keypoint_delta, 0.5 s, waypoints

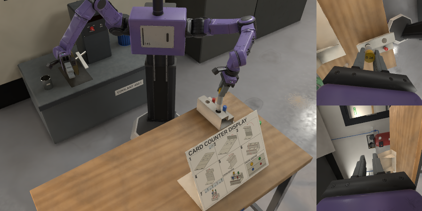R -446 906 1179, 43 -1 -90, -1 100 -1, 22. L 305 1015 1150, -24 97 -1, -6 0 100, 27. Base. Camera 2127, -1 69 72, 100 2 0

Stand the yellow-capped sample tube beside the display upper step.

R499500500 L500548499501501472498501526 B500500500
